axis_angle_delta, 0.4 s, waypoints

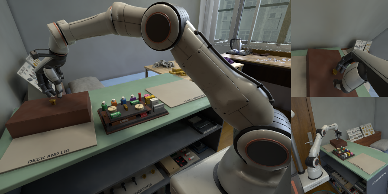R 699 488 144, 1 0 -100, 78 62 1, 34, tips 21 39 177, 34 94 178, 9 94 178, -14 57 94, -31 55 84. Base. Camera -72 372 419, 81 -38 -44, -44 -90 -5

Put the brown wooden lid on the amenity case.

position: 1.3 1.8 -0.4; rotation: 0.43 -0.67 -0.60 1.3; gripper: 3.4; thumb: 0.0 0.0 -0.1; index: 0.0 0.0 0.1; middle: 0.0 0.1 0.0; ring: 0.0 0.0 0.0; little: 0.0 0.0 0.0
